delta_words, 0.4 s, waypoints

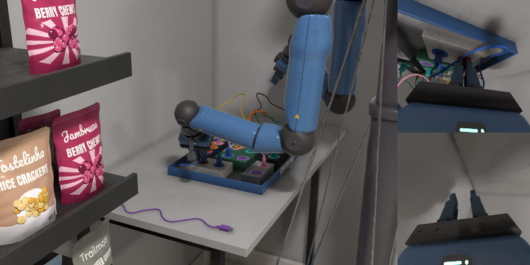R 318 470 2043, -24 77 60, -61 36 -70, 32. L 4 602 1518, 18 81 55, -95 0 32, 10. Base. Camera 1468, 0 33 95, 100 1 0

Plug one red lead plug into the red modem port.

R left 2 tipaway 0 L left 1 down 4 tipnear 1 close 10 B500500500
